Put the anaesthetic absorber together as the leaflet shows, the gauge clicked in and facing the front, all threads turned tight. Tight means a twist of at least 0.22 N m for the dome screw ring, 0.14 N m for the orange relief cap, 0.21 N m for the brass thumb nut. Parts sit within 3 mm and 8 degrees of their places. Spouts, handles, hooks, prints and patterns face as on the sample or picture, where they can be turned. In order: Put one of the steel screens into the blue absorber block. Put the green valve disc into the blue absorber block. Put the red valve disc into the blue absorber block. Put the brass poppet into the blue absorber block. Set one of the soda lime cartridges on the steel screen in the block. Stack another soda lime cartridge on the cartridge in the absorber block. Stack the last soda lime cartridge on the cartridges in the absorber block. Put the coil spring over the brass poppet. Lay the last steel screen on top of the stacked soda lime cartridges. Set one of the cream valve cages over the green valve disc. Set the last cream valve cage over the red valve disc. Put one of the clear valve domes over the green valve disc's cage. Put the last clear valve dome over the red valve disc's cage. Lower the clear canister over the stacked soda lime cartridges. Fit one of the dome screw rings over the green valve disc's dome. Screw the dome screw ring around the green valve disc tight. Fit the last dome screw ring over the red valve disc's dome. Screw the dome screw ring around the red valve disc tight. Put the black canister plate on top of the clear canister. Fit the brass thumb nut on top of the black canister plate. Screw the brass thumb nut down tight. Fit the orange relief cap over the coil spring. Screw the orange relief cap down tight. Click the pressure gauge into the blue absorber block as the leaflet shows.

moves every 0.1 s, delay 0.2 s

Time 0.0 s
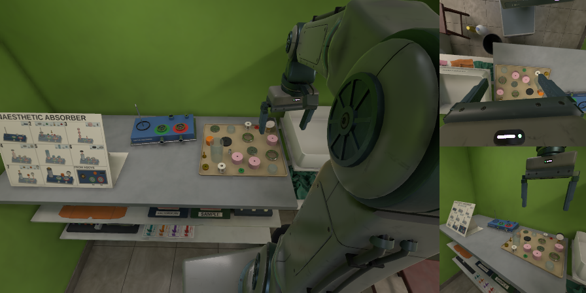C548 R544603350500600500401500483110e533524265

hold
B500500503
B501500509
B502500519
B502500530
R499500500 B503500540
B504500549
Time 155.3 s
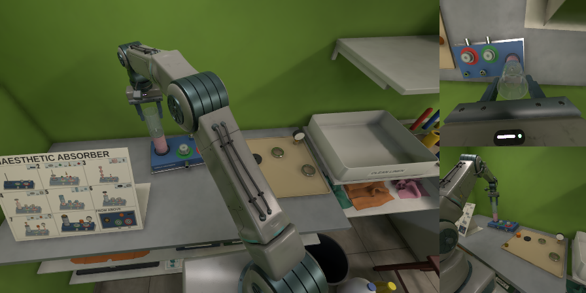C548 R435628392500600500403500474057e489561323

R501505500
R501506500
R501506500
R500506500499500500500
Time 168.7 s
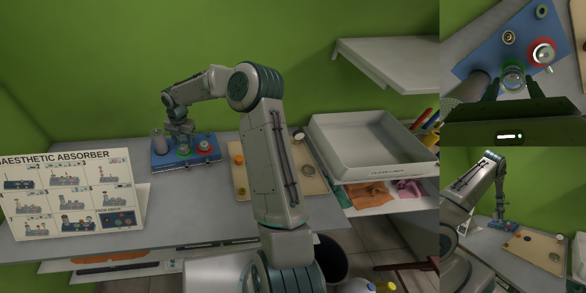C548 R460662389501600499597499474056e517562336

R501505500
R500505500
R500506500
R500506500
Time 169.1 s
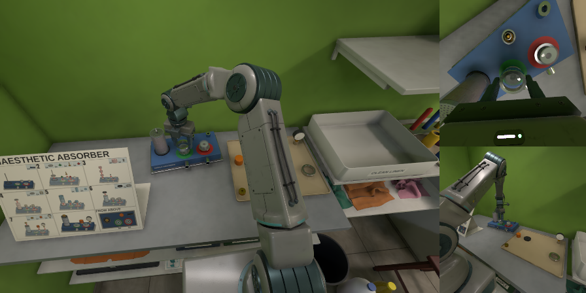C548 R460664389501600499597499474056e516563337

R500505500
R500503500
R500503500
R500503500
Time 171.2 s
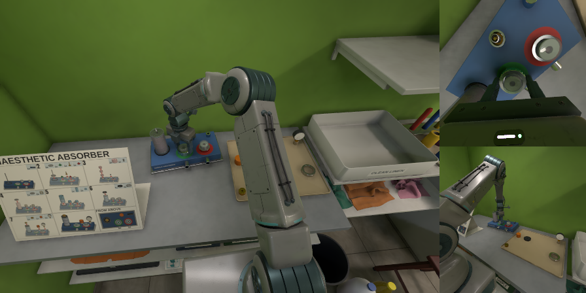C548 R460670389500600499585499447056e514565338

R500501500499558499500
R500501500499558499500
R500501500499558499500
R500501500499559499500
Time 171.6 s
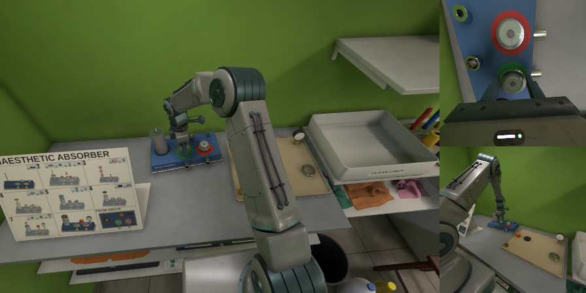C548 R460670389500600499520499402056e508562334

R500501500499559500500
R500501500500558500500
R500501500500558499500
R500502500499558499500
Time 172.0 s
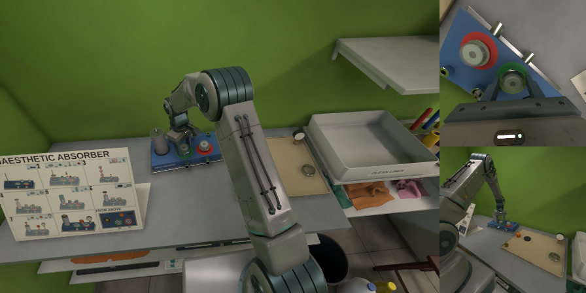C548 R460670389500600499442500419056e501561330

R500502500500558499500
R500502500500558499500
R500502500500558499500
R500502500500558499500
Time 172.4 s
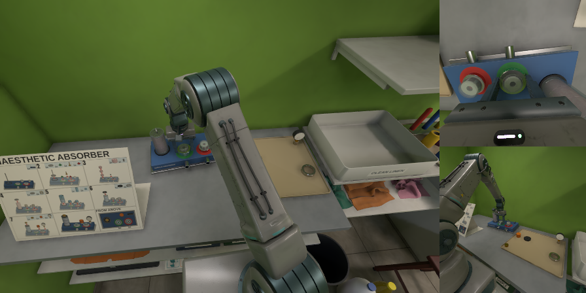C548 R460670389500600499401500487056e495561327

R500502500500558499500
R499502500499558499500
R499502499499558499500
R499502499499558498500
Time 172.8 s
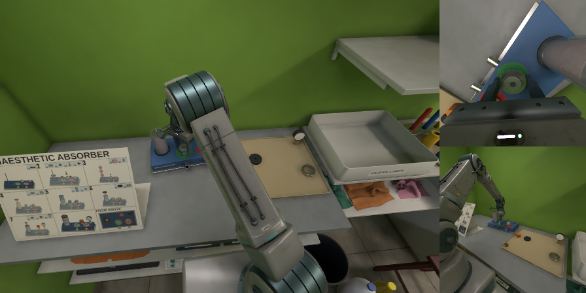C548 R460670389500600500423500564056e488561323

R499502499499558498500
R499502499499558499500
R499502499499557500500
R499502499498552500500
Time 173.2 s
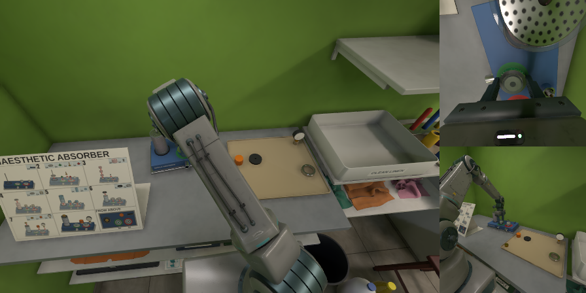C548 R460670389501600500494500600056e481563319

R499502499498543500500
R499502499499525500500
R499502499499510500500
hold
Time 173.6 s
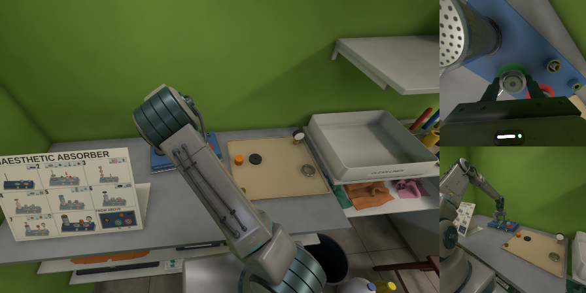C548 R460670389501600500558499581056e475566316

hold
R500500500500500500500
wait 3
R500500500500499500510
R500500500500499500508
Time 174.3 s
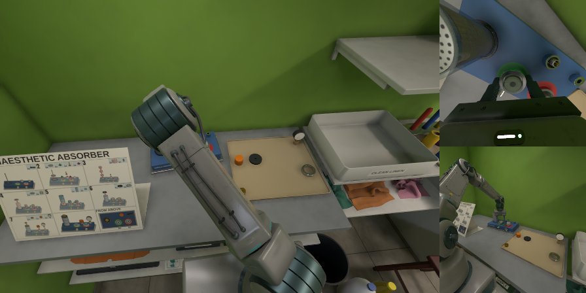C548 R460670389501600500562499578056e474566315

R500500500500500500500
R500500500
R500500500500499500500
R500501499499486500500
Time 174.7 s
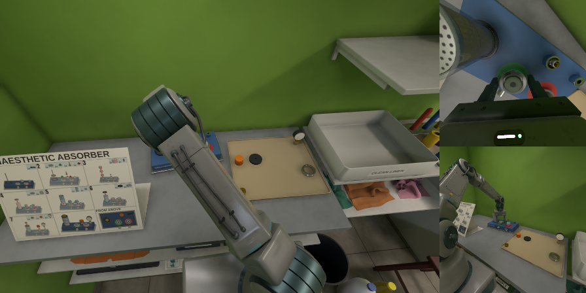C548 R460670389501600500562499579064e475566315

R500501499499471500500
R500501500500458501500
R500500500500450501500
R500500500500445500500
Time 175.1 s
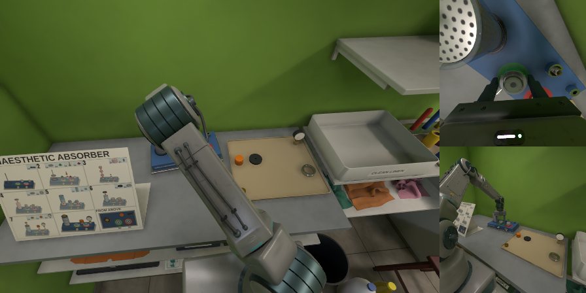C548 R460671389501600499539500592064e476566316

R500500500501444500500
R500499500501444500500
R501499500500444501500
R501499500500444500500
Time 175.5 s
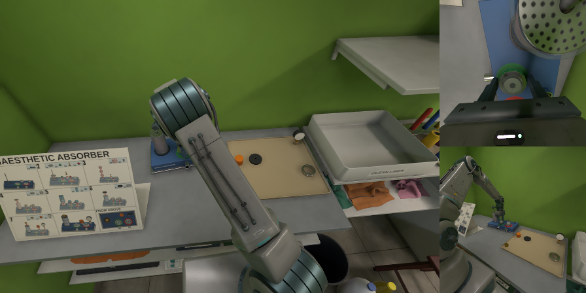C548 R460671389501600500464500593064e482563319

R500500500500445500500
R499499500500444500500
R500499500500444500500
R501500501500444500500
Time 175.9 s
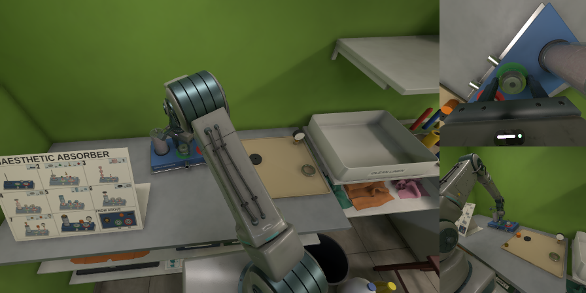C548 R460671389501600501408500540064e489561323

R501500500500445500500
R500500500500445501500
R500500500500444501500
R501500499500444500500
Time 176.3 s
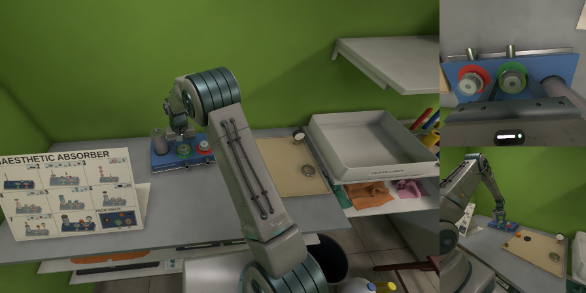C548 R460671389500600501407500463064e495560327

R500500500500444500500
R500500500500444500500
R501500500501444500500
R501499500501444500500
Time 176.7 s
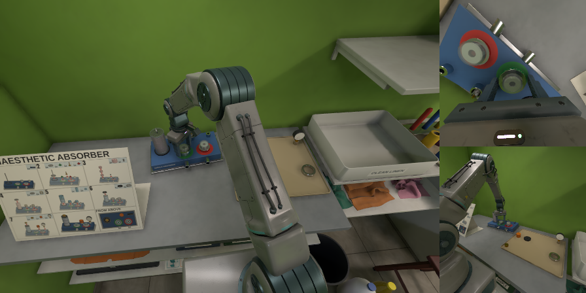C548 R460671389500600500461500408064e502561331

R500499500500444500500
R500500500500445500500
R500500500500445500500
R500500499500444500500
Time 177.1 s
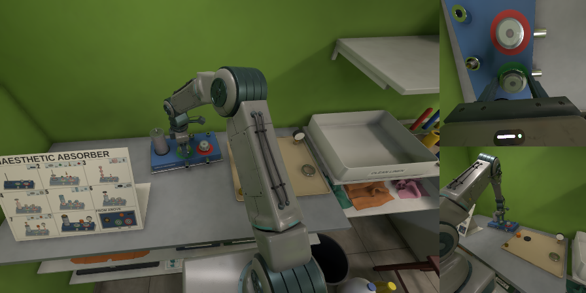C548 R460670389500600500538500408064e509562335

R501500500500444500500
R501500500500450500500
R501499500501457500500
R500500500501472500500
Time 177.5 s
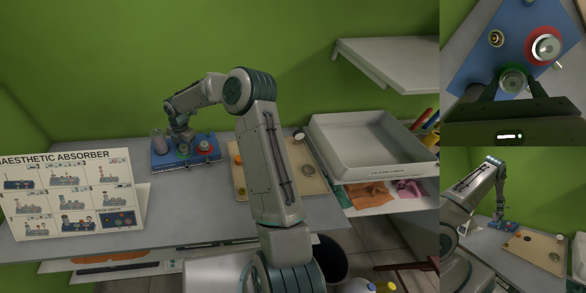C548 R460671389500600499592500461064e515565338

R500501500500488500500
hold
hold
R500499500500500500460
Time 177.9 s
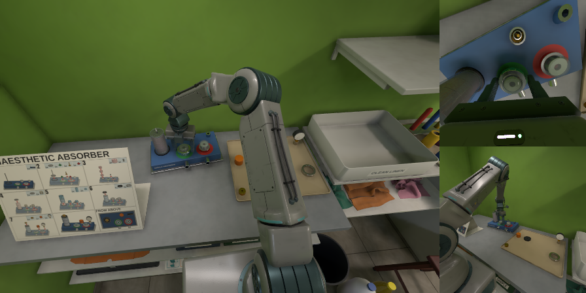C548 R460671389500600500600500493064e518567340

R500499500500500500460
R500500500500500500460
R501500500500501500490
R500500500500501500490
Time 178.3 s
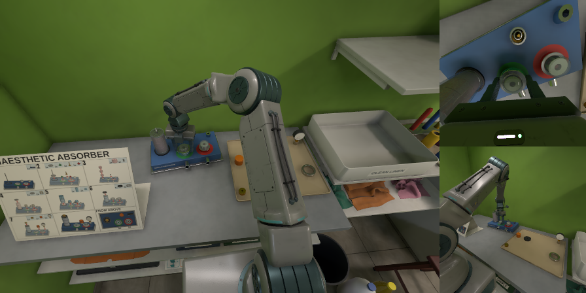C548 R460671389500600500600500493056e518567340

R500500500500513500490
R500500500500529500500
R500500500500544500500
R500500500500552500500
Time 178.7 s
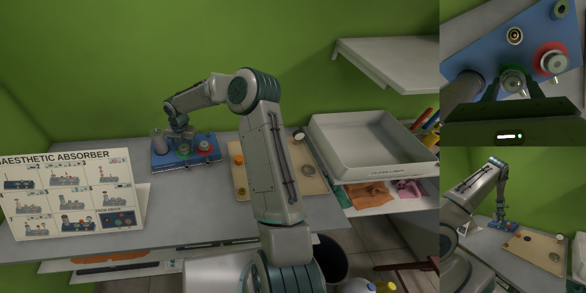C548 R460671389500600500598500481056e517567340

R500500500500556500500
R500500500500558500500
R500500500500558500500
R500500500500558500500
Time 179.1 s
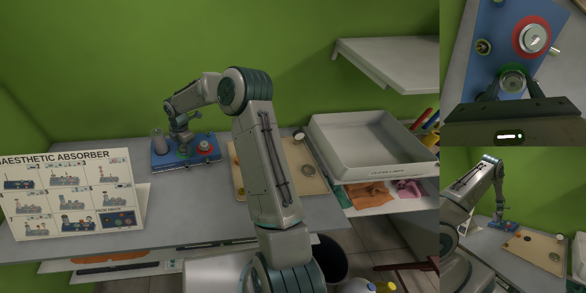C548 R460671389500600500560500420056e512564337

R500500500500558500500
R499500500500558500500
R499500500499558500500
R499500500499558500500
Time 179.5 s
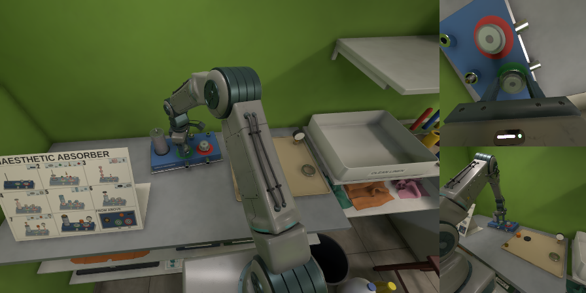C548 R460671389500600500483500401056e506561333

R499500500500558500500
R499500501500558501500
R499500501500558501500
R500500501500558501500
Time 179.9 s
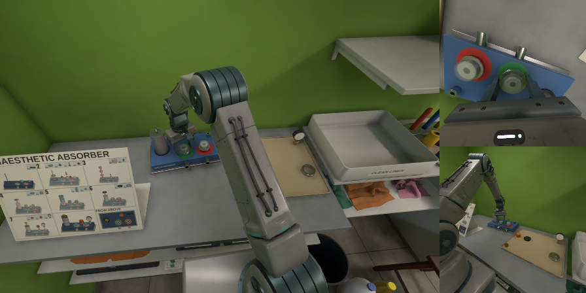C548 R460671389500600500416500445056e499560329

R500500501499558501500
R500500501499558501500
R500500501500558500500
R500500500500558500500
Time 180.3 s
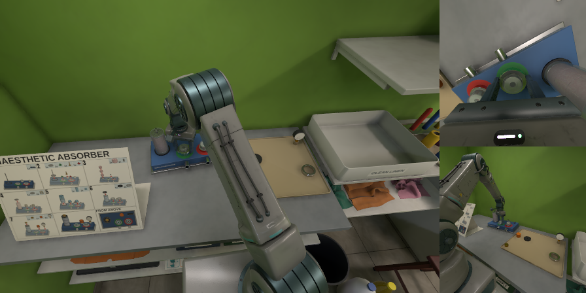C548 R460671389500600500403500524056e492561325

R500500500500559500500
R500501500500558500500
R500501500500558500500
R500501500499557500500
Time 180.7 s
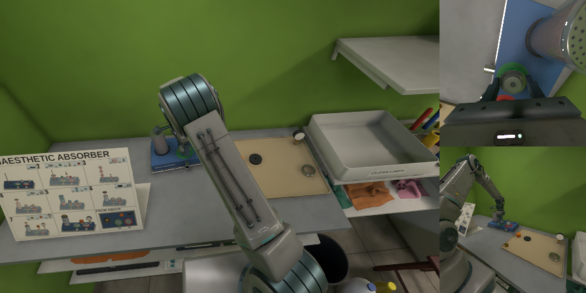C548 R460671389500600500452500588056e486562321

R500501500499553500500
R500501500499545500500
R500501500499529500500
hold
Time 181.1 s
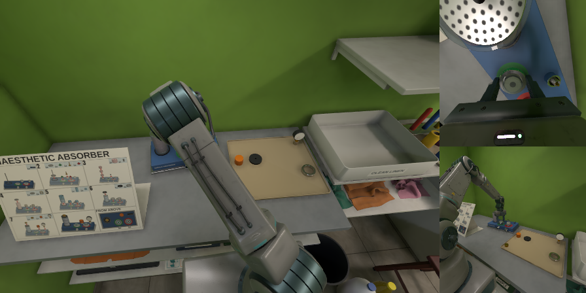C548 R460671389500600501526499596056e479564317

hold
R500501500499500500500
hold
R500501500499500500510
R500501500499500500508
hold
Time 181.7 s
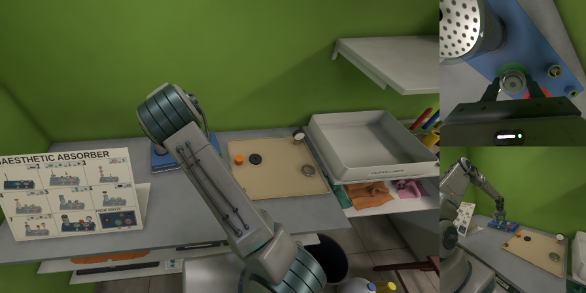C548 R460671389500600501543499590056e477565316

hold
R500499500500499500500
R500499500500487500500
R500499500500471500500
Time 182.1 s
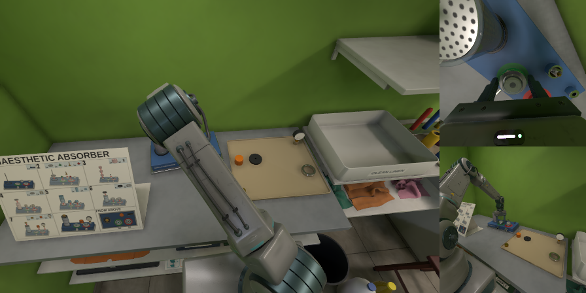C548 R460671389500600500543500590064e477565317

R501500500501457501500
R501500500501448501500
R500500499500443500500
R500499500500442500500
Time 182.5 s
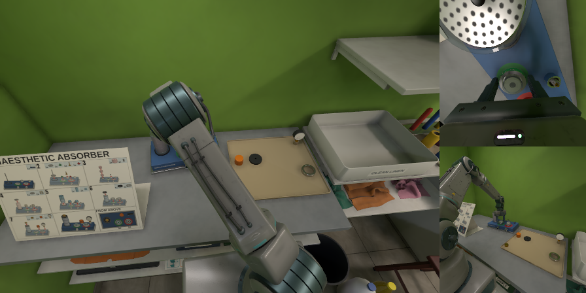C548 R460671389500600500510500600064e480564318

R500500500500442500500
R501500500501442500500
R500499500501442500500
R500499500500442500500
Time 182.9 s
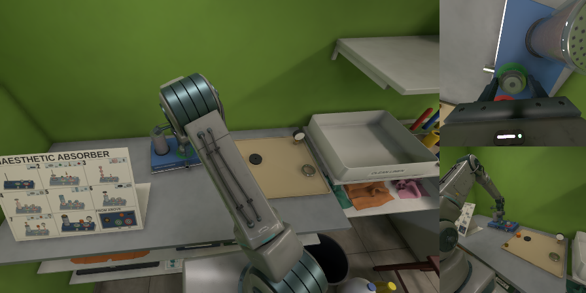C548 R460671389500600500435500576064e487562322

R500499500500442500500
R501500500500442500500
R501500500500442500500
R500500500500442500500
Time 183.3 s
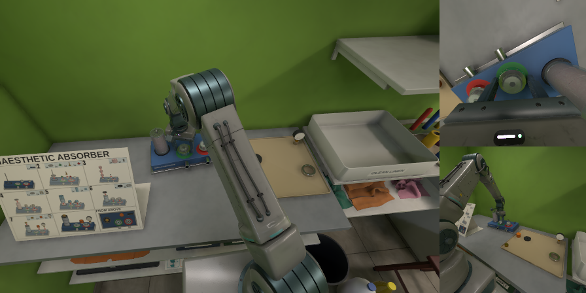C548 R460671389500600500400500503064e493560326

R500500500500442500500
R500500500500442500500
R501500500500443500500
R500500500500443501500
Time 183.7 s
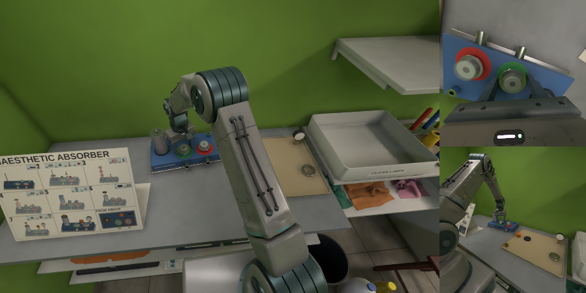C548 R460671389500600500429500429064e500561330

R500500500500442501500
R500500500501442500500
R501500500501442500500
R500500499500442500500
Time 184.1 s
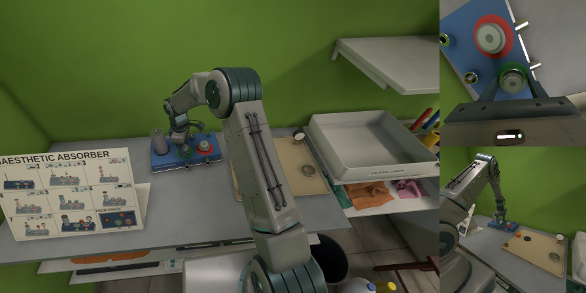C548 R460671389500600499503499400064e507562334

R501500500500442500500
R500500500500443500500
R500500500500448500500
R500500500500455500500
